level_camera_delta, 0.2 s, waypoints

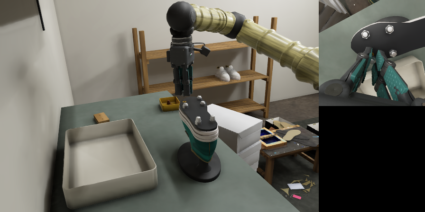R 62 287 852, 0 100 1, -41 1 -91, 12. Base. Camera 517, -2 37 93, 100 7 0

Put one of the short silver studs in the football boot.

R500505500500500500498
